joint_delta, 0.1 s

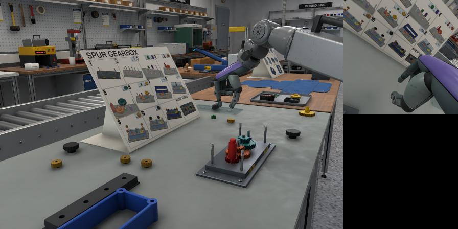R joints 4 106 186 10 -71 -16, 793 -3 947, -1 1 -100, 98 21 -1, 9, tips 16 27 121, 16 67 122, 6 36 86, -9 31 78, -18 32 70. Torso joints 467. Base. Camera 218 649 1137, 77 -59 -25, -61 -79 -2

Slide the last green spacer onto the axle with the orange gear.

R518486542487522512491t500509497i501491498m500498496r500499497l502500498 B500500500
